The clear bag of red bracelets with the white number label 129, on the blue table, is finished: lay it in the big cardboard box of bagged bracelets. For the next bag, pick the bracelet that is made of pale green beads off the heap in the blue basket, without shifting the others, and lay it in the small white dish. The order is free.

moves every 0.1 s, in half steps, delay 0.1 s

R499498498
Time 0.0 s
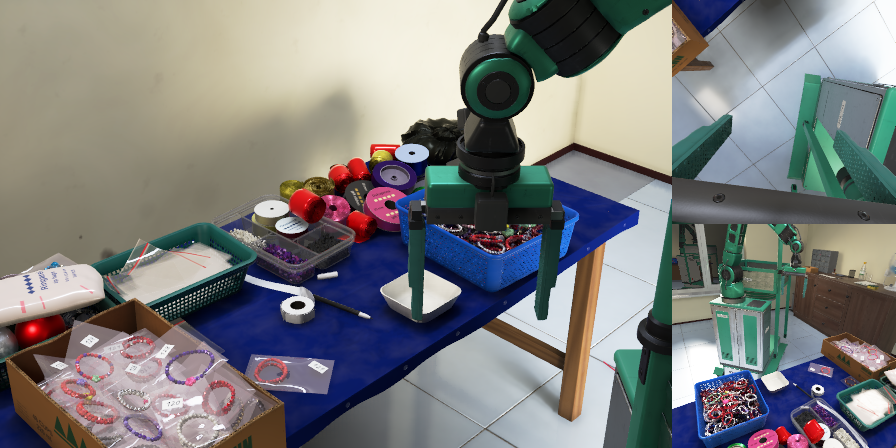C531 R538670474500600500600500499128e618535466

R489508512502494499500
R475522533503484501495
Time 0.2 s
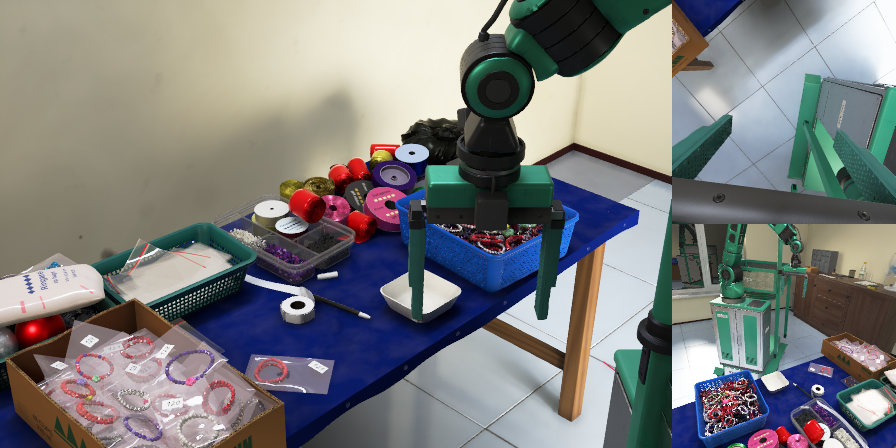C531 R538670474500600500600500500128e618535466

R460536552503474503500
R449544566506466505497
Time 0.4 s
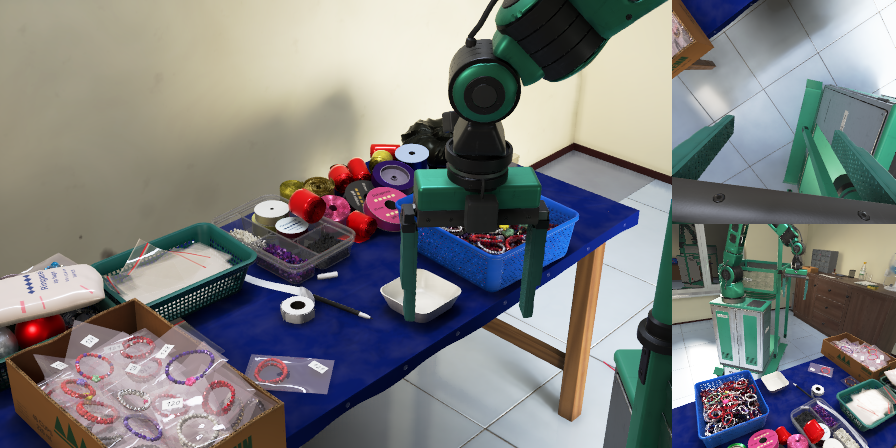C531 R534673479499600501600501507123e615536467

R443548572506464506500
R441548575506464506497
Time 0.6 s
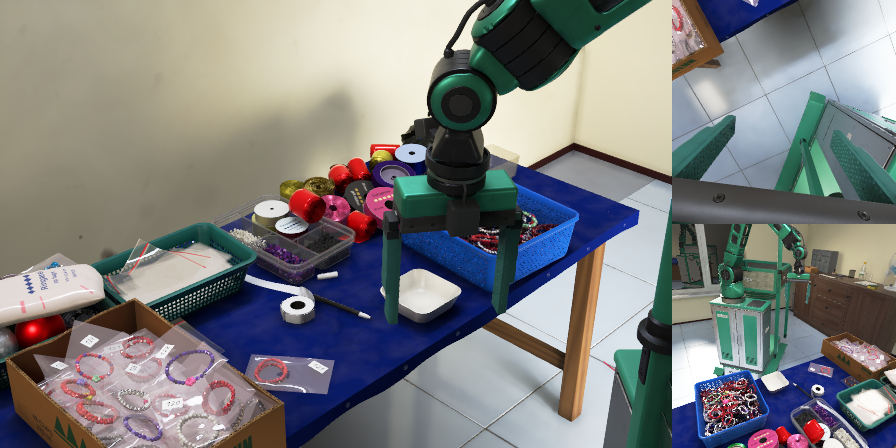C531 R528678487497600503598502521120e608539469

R443548574506464506500
R441550575506462506497
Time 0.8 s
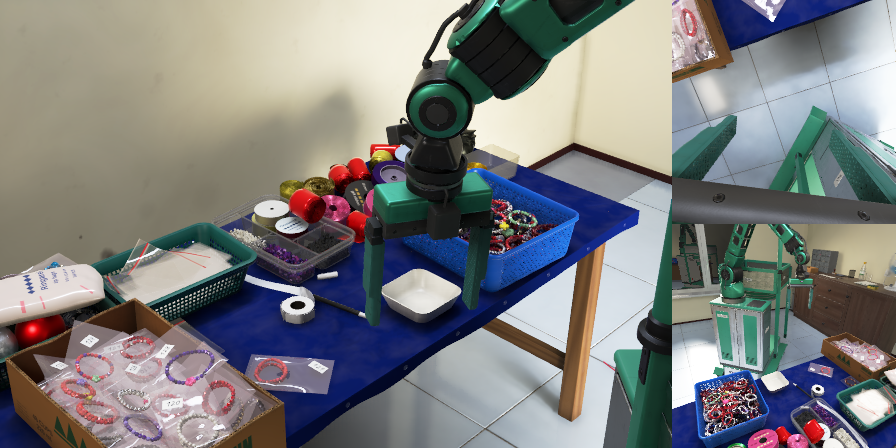C531 R522684495495600504594503534117e600542472

R441548575506462506500
R441548575508464506497e430548538
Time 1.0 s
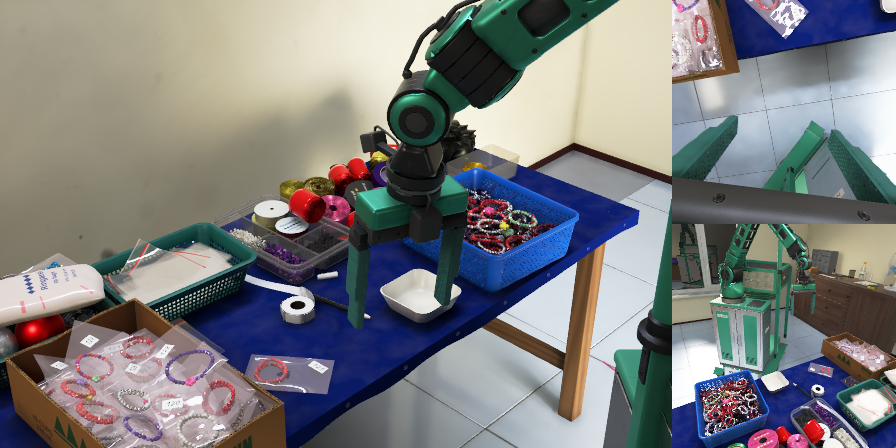C531 R515689504492600505588505548114e593546475

R443548574508464506500e433552540
R442548570506462506497e435556547
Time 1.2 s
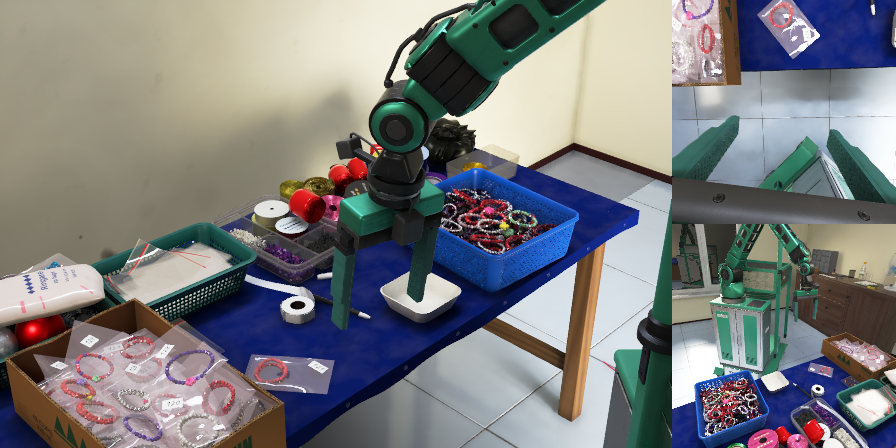C531 R509695512490599506580505560111e586551478

R443550572506462506500
R444552570506464506497
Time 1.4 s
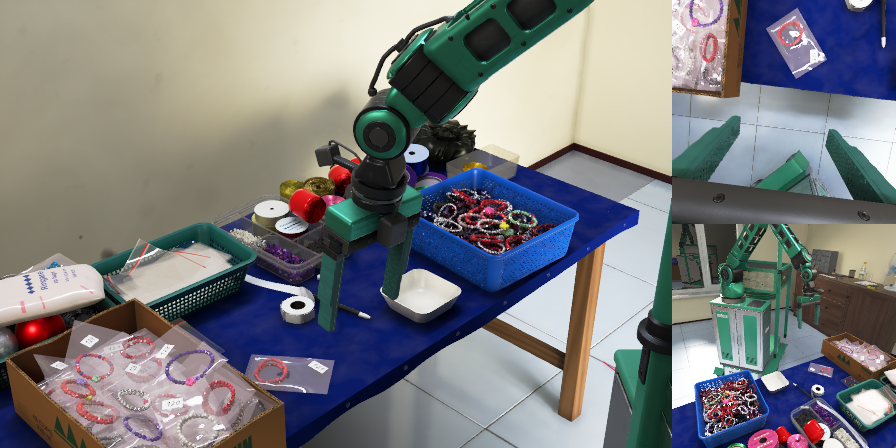C531 R503700521487599506570505571108e580556482

R449556564506464506500
R452562561506464506497
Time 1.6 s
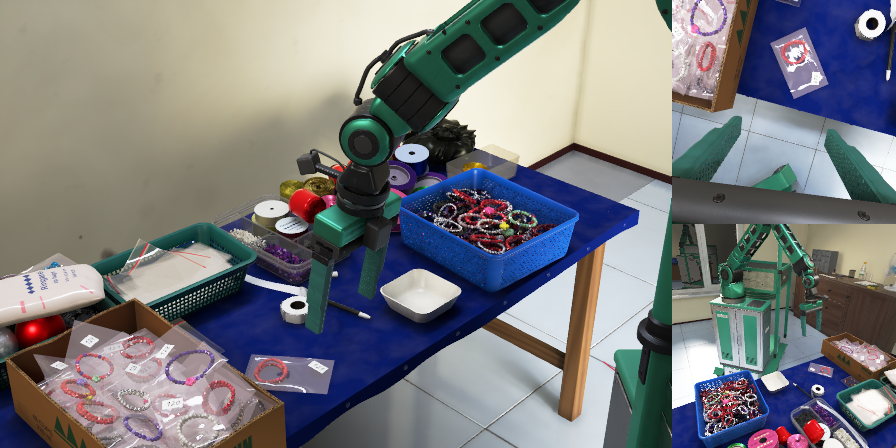C531 R497706528484599506560505580105e574562486

R454568556506464506500
R457572551506464506497
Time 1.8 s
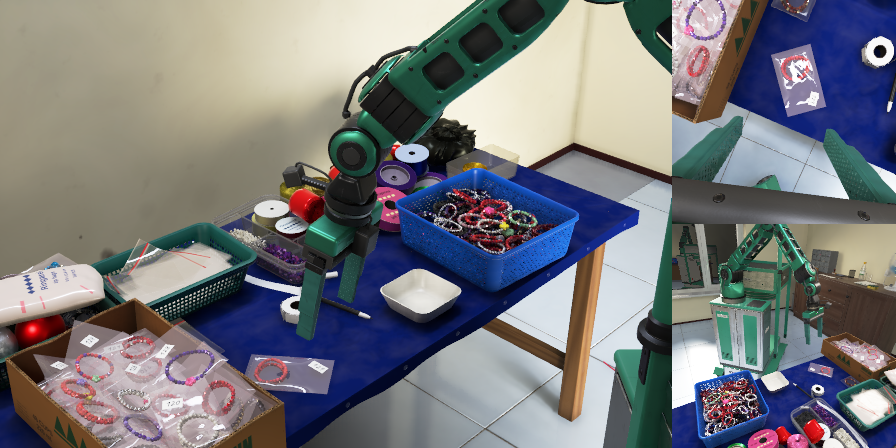C531 R492714535482598506548504588102e568569491

R460582548506462506500
R463584543506462506500
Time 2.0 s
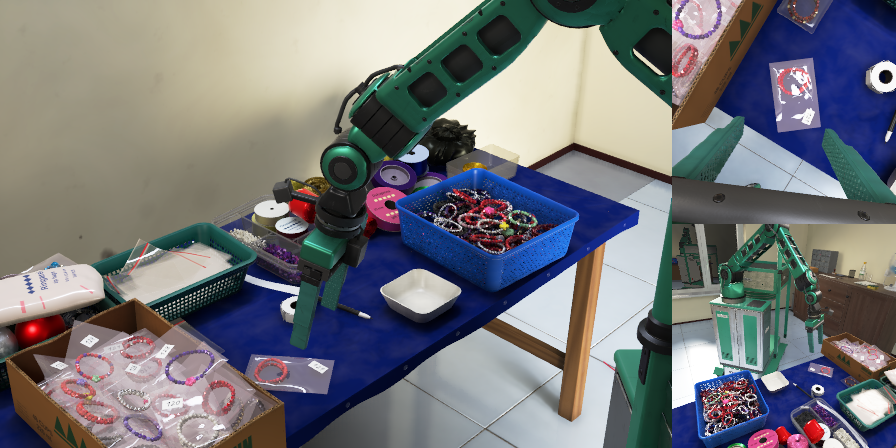C531 R487722541479598505535503594099e563576495

R471578534506468505500
R479562525504476505500e470576539
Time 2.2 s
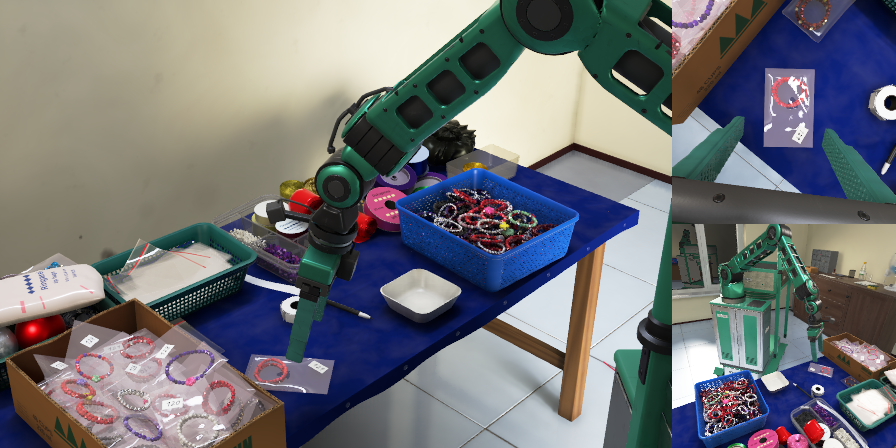C531 R483732546477597504521501598099e558585500

R488538514503484503500
R493514504503494501497
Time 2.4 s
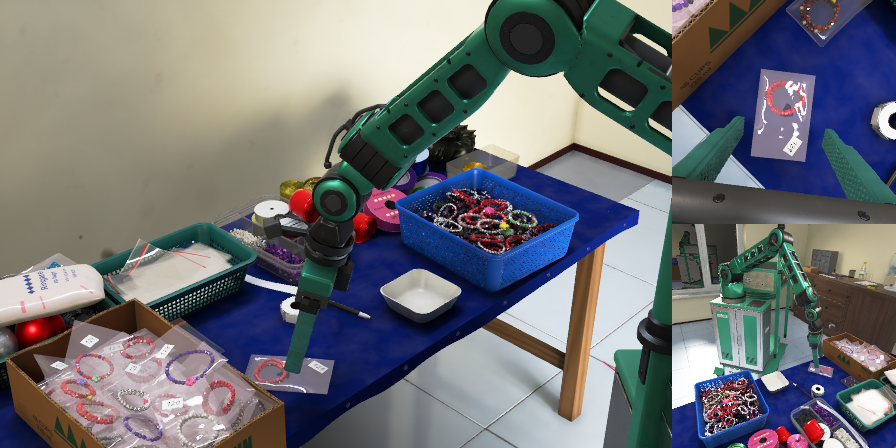C531 R481738549475597503513500599099e555592503

R497500499501500502500
hold
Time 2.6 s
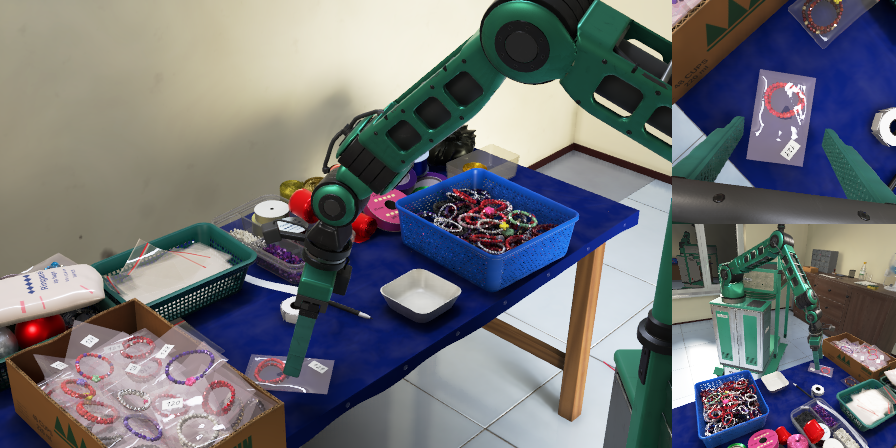C531 R481739549475597503511500599099e554594503

hold
hold
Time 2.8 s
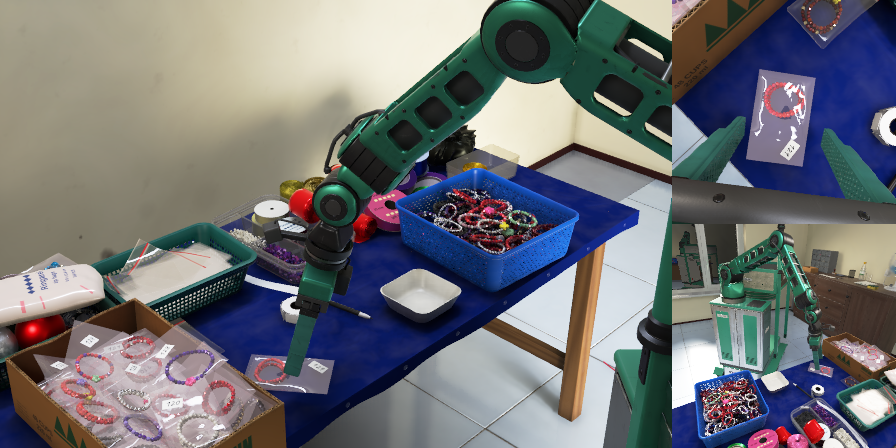C531 R481739549474597503512500599096e554594503

hold
hold
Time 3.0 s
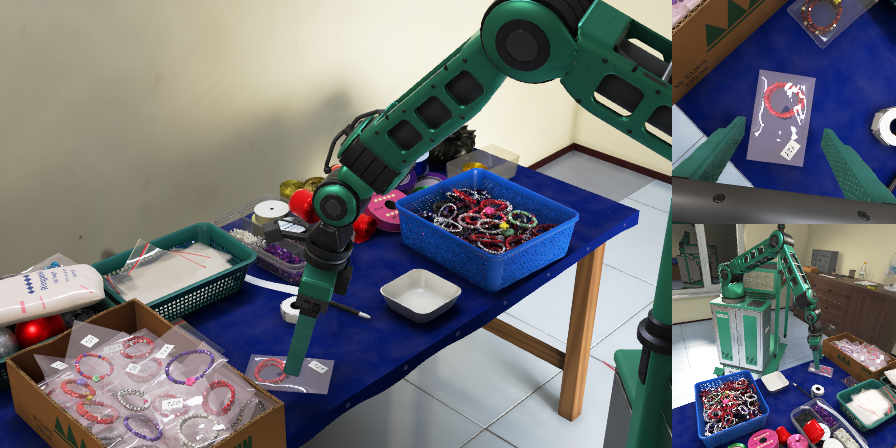C531 R481739549474597503512500599096e554594503

hold
R501496496
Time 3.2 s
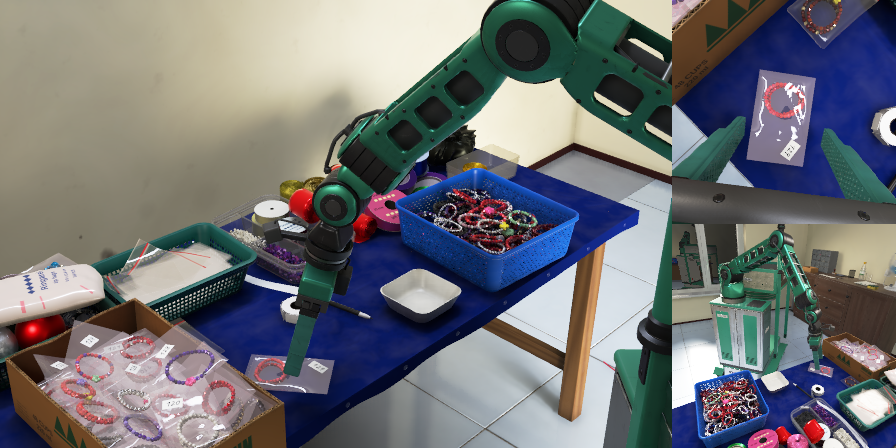C531 R481739549474597503512500599096e554594503

hold
hold
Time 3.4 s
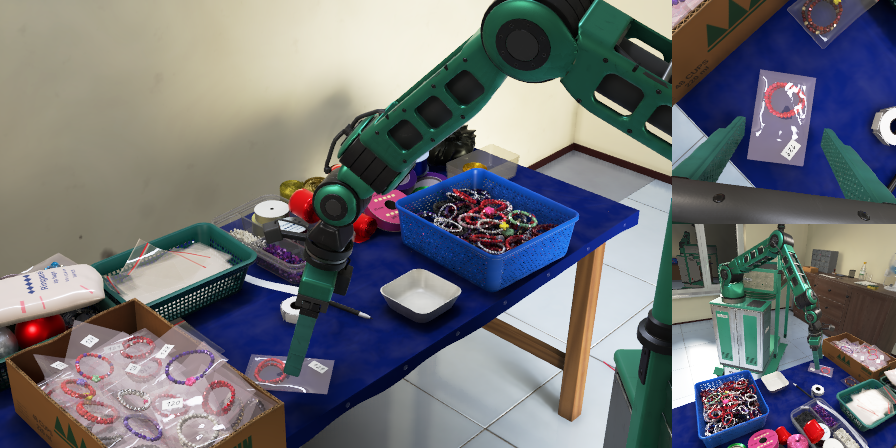C531 R481739548474597503512500599096e554594503

hold
R477508499502500508500
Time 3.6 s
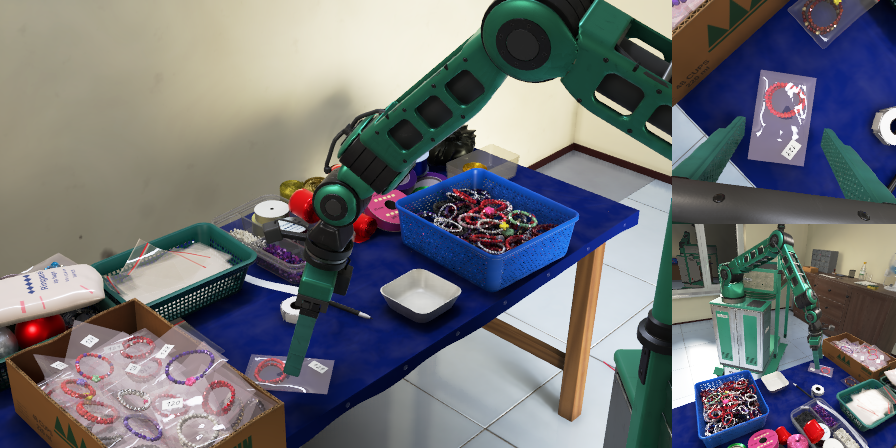C531 R481739548474597503512500599096e554594503

R458518498502502514500
R468528497
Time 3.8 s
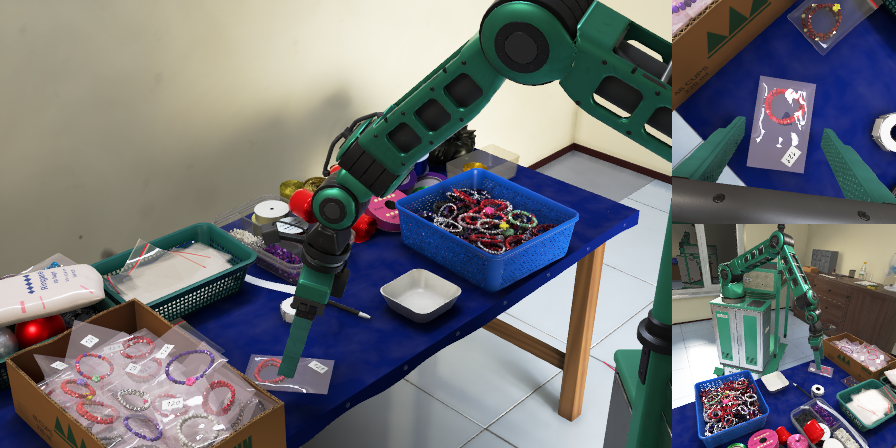C531 R477740548471596504512500599096e554595503

R487532498501500504500
R495536497
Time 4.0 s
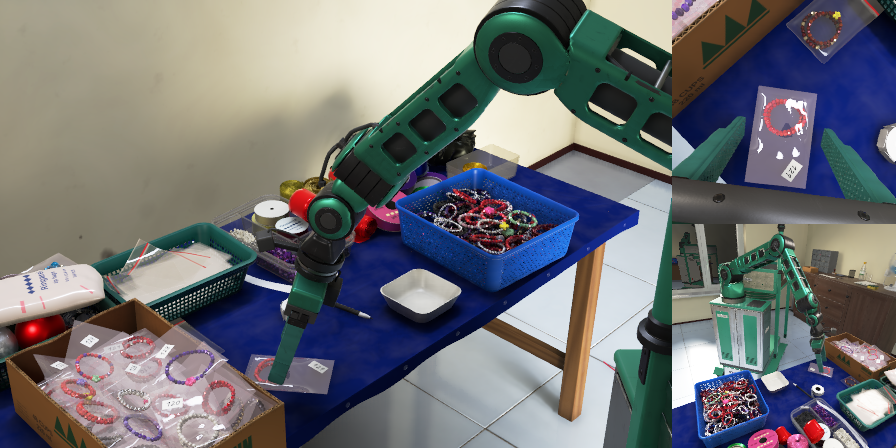C531 R474743548469595504513500599096e552598504

R499532498
R499518498
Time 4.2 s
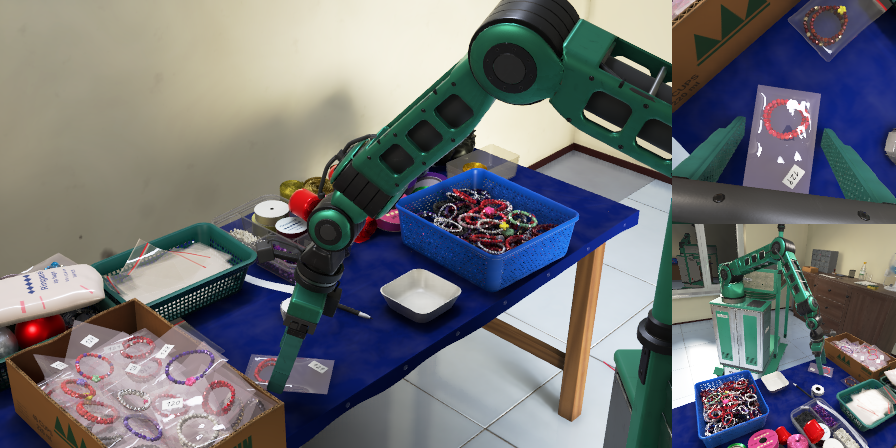C531 R474748548468595504512500599096e551601505

R499506498
hold
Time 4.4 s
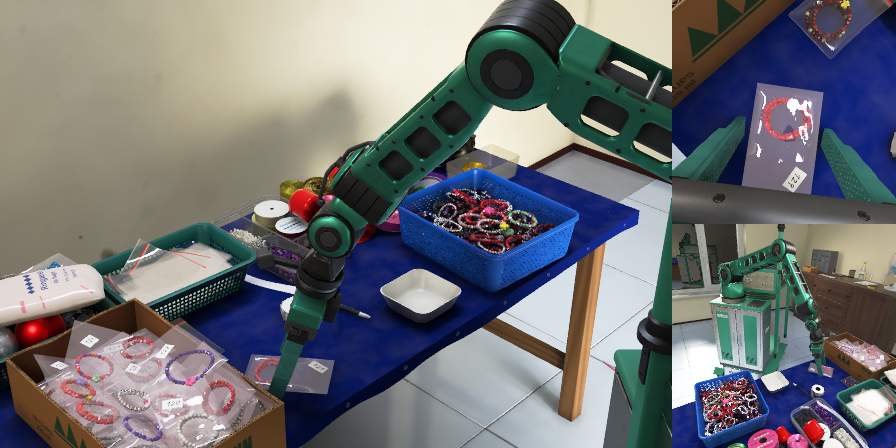C531 R474749548468595504512500599096e550603505

R501498497500500500496
hold
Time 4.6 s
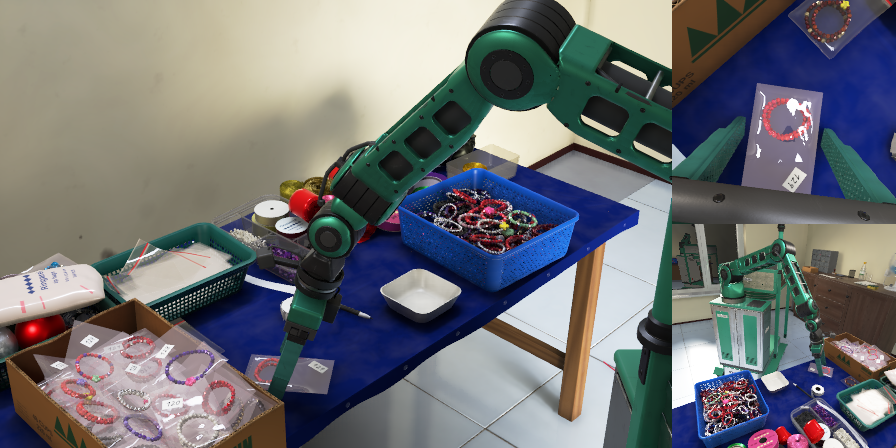C531 R474749548468595504512500599096e550603505

hold
R499498498500500500496
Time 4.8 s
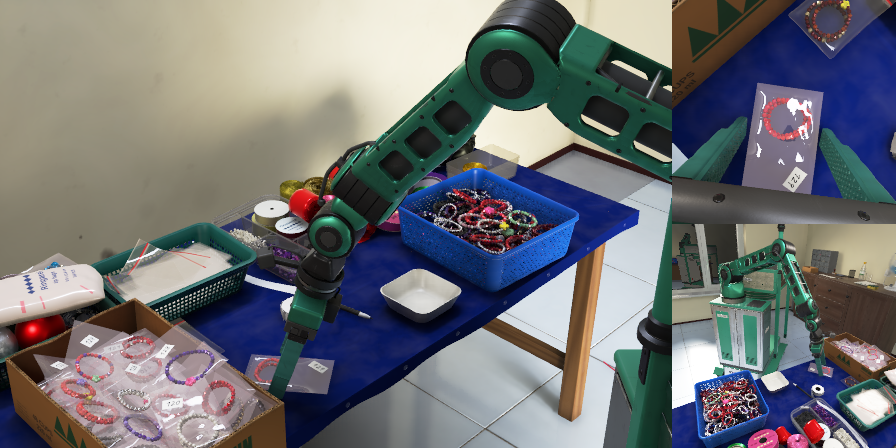C531 R474749548468595504512500599092e550603505

hold
R500498500500500500496
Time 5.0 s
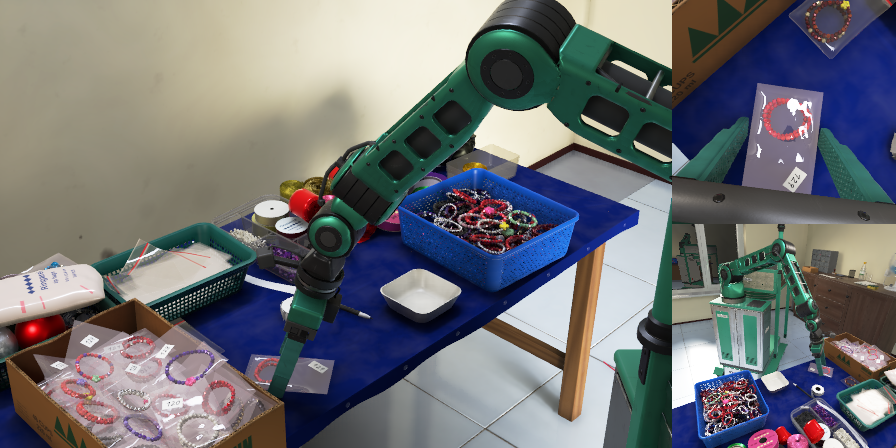C531 R474749548468595504512500599088e550603505

hold
R501498497500500500496
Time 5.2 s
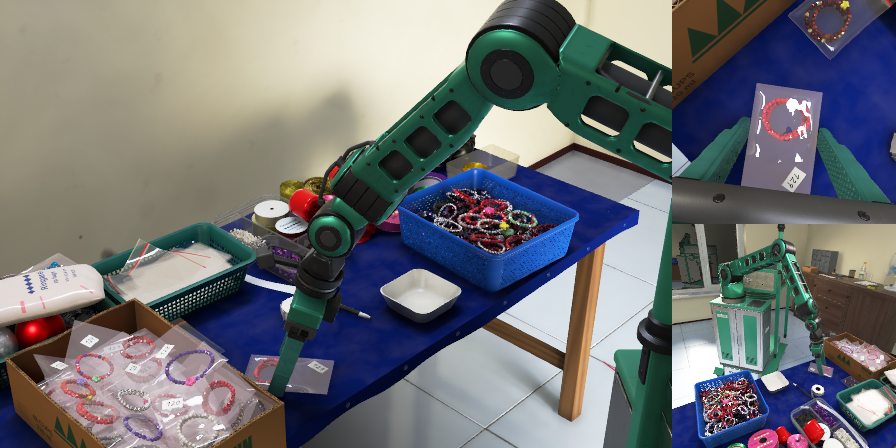C531 R474749548468595504512500599085e551603505

hold
hold
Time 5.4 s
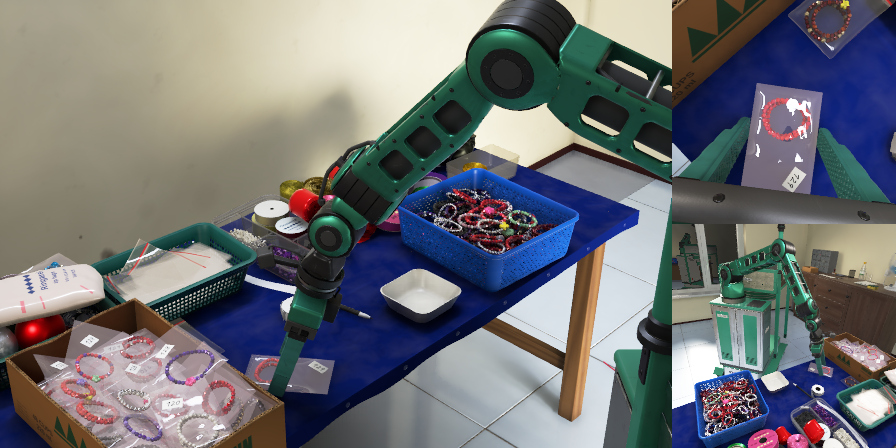C531 R474749548468595504512500599085e551603505

hold
hold
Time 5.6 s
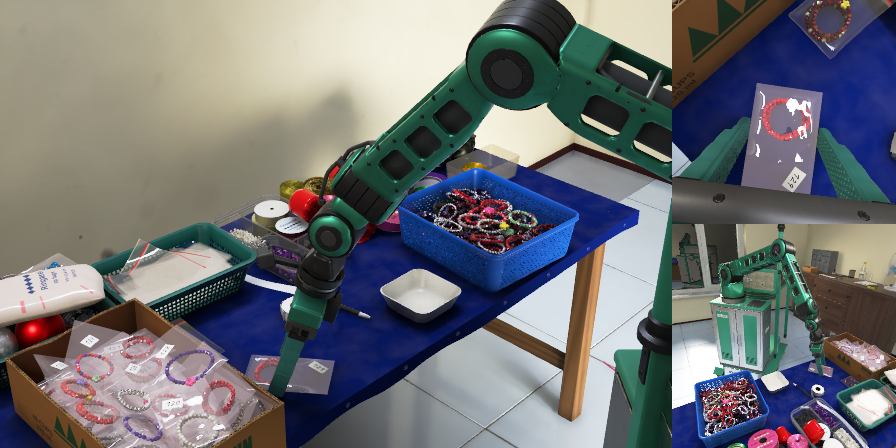C531 R474749548468595504512500599085e551603505

R500480500
R499458498500502500505
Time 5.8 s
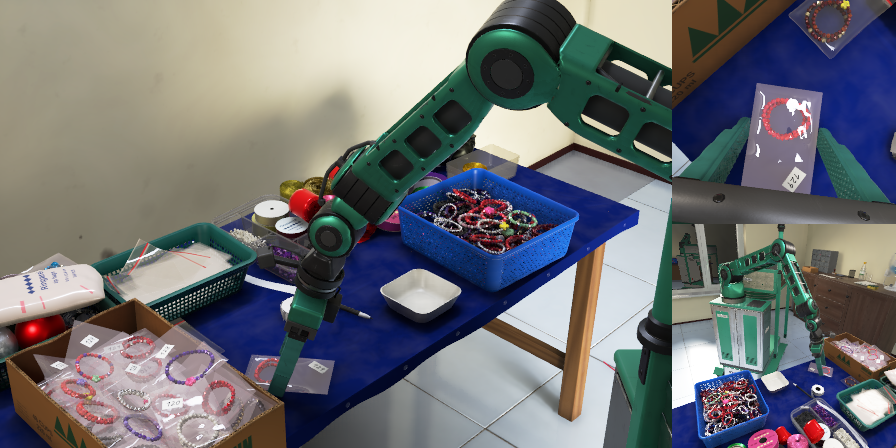C531 R474749548468595504512500599085e551603505

R497438497500512500500
R494426494500522500500
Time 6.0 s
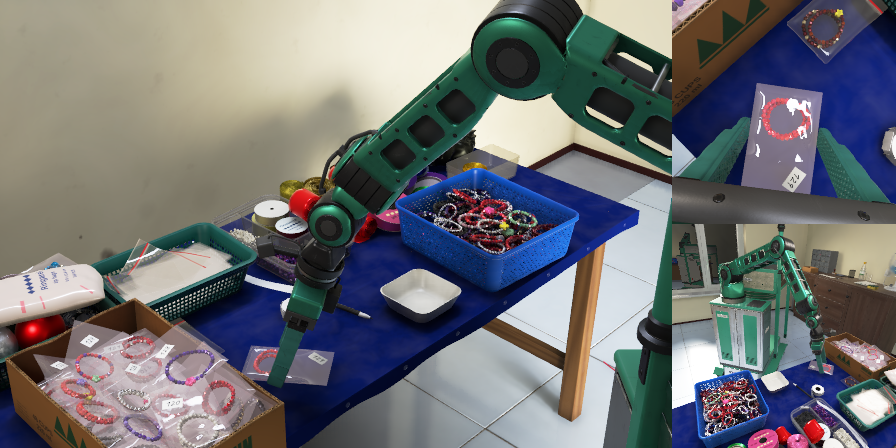C531 R474744548468595504514500599085e552600505

R491412492502528499500
R489408493502532499500
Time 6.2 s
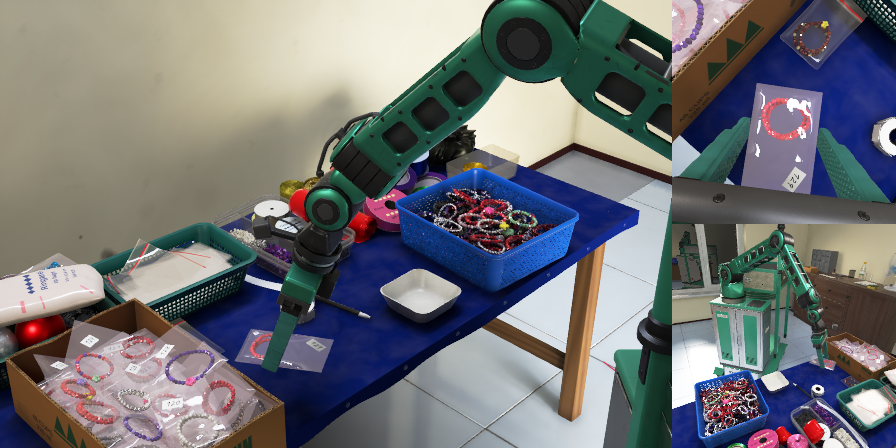C531 R473735548468594508524500597085e554594502

R486408488499532498500
R480416481499532498500
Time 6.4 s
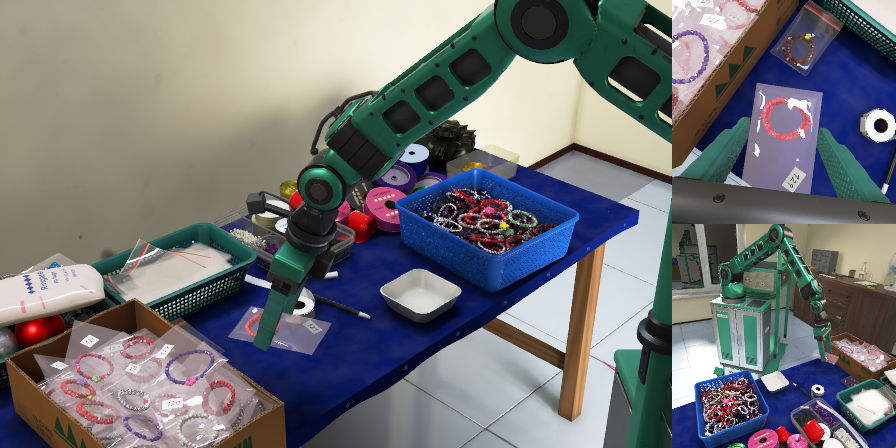C531 R472724547469594512536500593084e556587499

R469428474500534500500
R455440464500534500500
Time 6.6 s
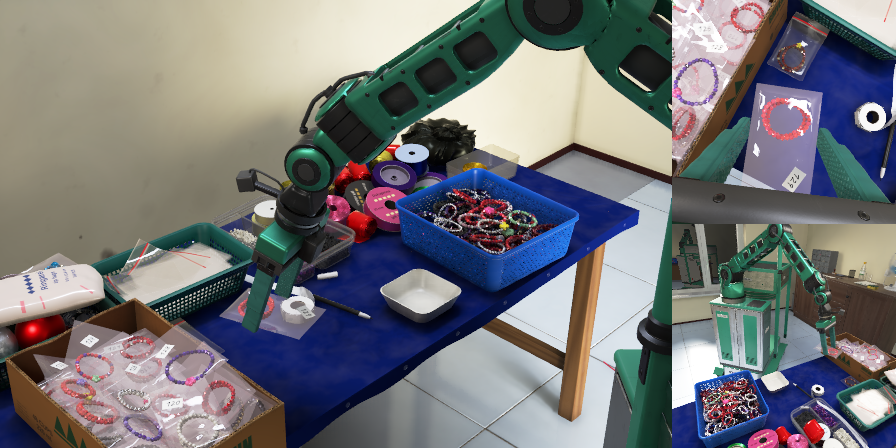C531 R469716545471595515547500588084e558582495

R444456454502534499500
R441468451502530499500
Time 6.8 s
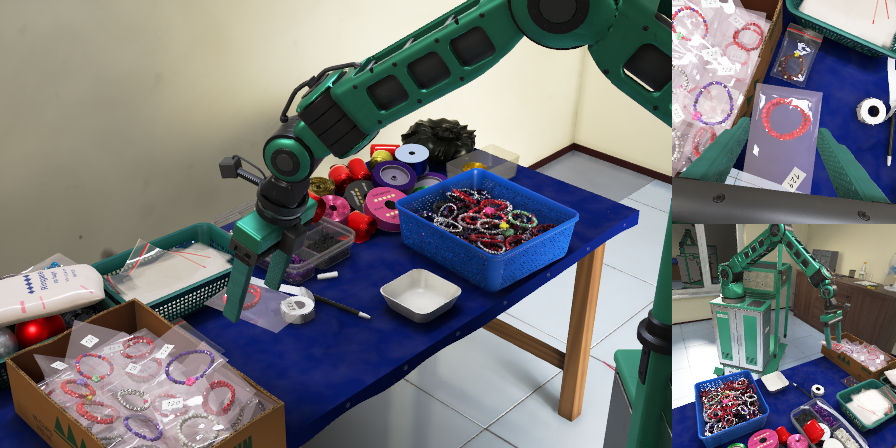C531 R464710541474595519559500581084e558581491

R449480455502524499500
R460486466500518500500
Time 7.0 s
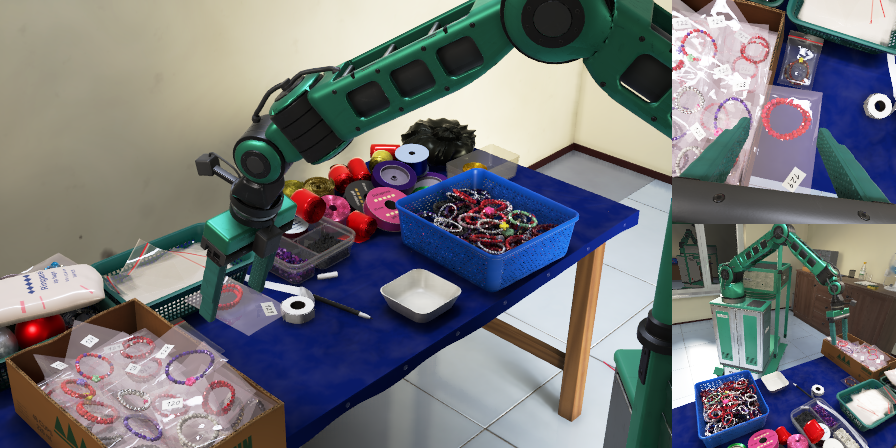C531 R457707535476595522567500574084e555583487

R480492481501510502500
hold
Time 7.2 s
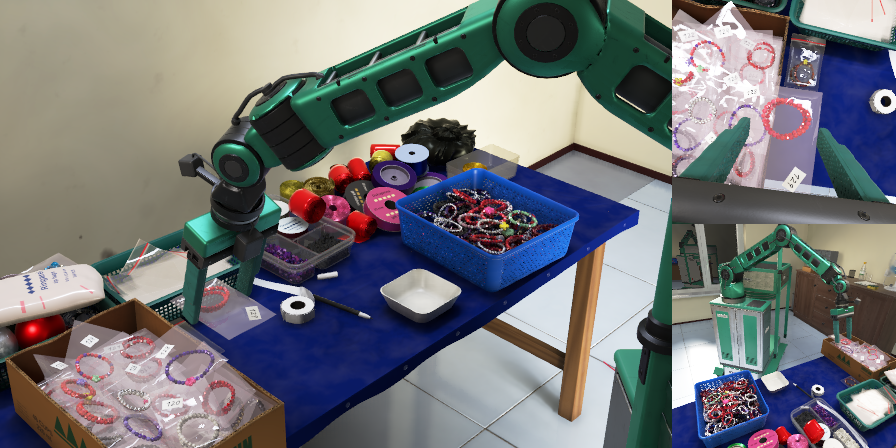C531 R454705532478595523571500570084e553586484

hold
hold
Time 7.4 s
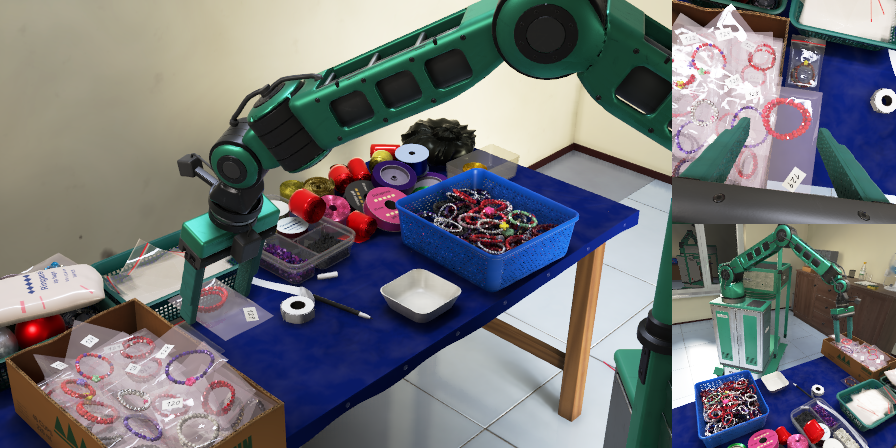C531 R453706532477594524572500570084e553586483

R480500481
R457502463
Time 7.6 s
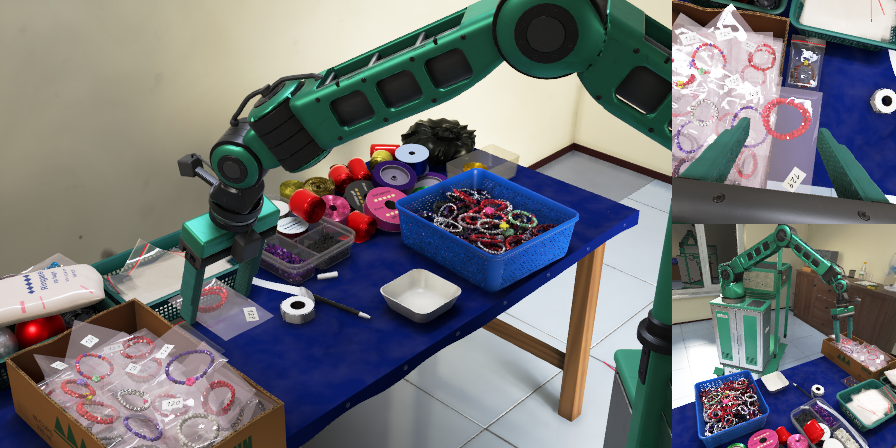C531 R453705532477594524572500570084e553586483

R440504447
R430502442
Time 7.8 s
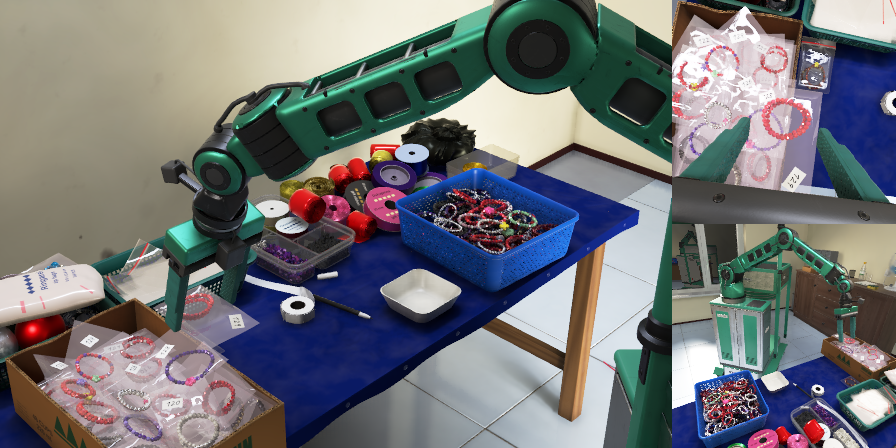C531 R447706527477595523572500570084e550589481

R424502436
R427502439
